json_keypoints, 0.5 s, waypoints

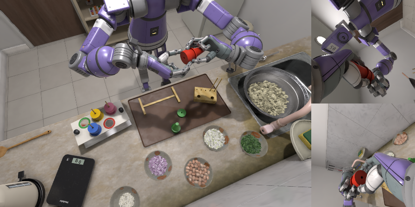R 466 -28 399, -17 98 0, 91 16 -38, 41, tips 10 17 124, 25 73 125, 6 72 125, -10 40 59. L 459 4 399, 12 -99 2, 97 11 -22, 32, tips 16 -23 124, 23 -69 125, 6 -70 125, -10 -43 56. Base. Camera 814 -256 855, -42 13 -90, 34 94 -2
{"right": {"points": [487.1, -146.2, 398.3, 438.5, -33.0, 410.0, 494.0, -23.1, 387.0], "thumb": [9.8, 16.6, 124.1], "index": [24.9, 72.7, 125.4], "middle": [6.3, 72.2, 124.9], "ring": [-9.9, 40.4, 59.4]}, "left": {"points": [444.3, 123.0, 396.5, 484.0, 6.9, 393.2, 433.8, 1.0, 404.7], "thumb": [15.8, -23.0, 124.0], "index": [22.7, -69.4, 125.2], "middle": [5.7, -70.1, 124.8], "ring": [-9.9, -43.0, 55.7]}, "base": [0.0, 0.0, 0.000]}

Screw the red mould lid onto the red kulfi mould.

{"right": {"points": [486.5, -147.1, 398.5, 447.7, -32.1, 411.4, 484.3, -25.7, 386.1], "thumb": [23.9, 60.5, 107.7], "index": [20.9, 49.7, 118.4], "middle": [5.1, 50.3, 116.0], "ring": [-9.9, 41.5, 56.7]}, "left": {"points": [444.6, 122.4, 399.3, 476.1, 5.3, 402.4, 441.3, 1.2, 395.7], "thumb": [17.5, -61.9, 108.0], "index": [20.5, -47.1, 117.9], "middle": [5.3, -50.7, 117.6], "ring": [-9.9, -42.1, 55.7]}, "base": [0.0, 0.4, 0.000]}
